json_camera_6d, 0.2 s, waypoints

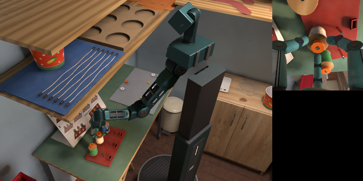R -240 274 1561, -1 75 66, 43 60 -67, 45, tips 0 -31 152, 26 15 152, -27 16 152. Base. Camera 2223, 1 -75 -66
{"arm": {"position": [-0.240, 0.274, 1.561], "rotation": [0.903, -0.275, 0.330, 0.430, 0.601, -0.674], "gripper": 0.045, "thumb": [0.000, -0.031, 0.152], "index": [0.026, 0.015, 0.152], "middle": [-0.027, 0.016, 0.152]}, "base": [0.000, 0.000, 0.000]}

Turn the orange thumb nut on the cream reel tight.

{"arm": {"position": [-0.220, 0.272, 1.565], "rotation": [0.903, -0.276, 0.330, 0.430, 0.601, -0.673], "gripper": 0.045, "thumb": [0.000, -0.031, 0.153], "index": [0.026, 0.016, 0.152], "middle": [-0.027, 0.015, 0.152]}, "base": [0.000, 0.000, 0.000]}
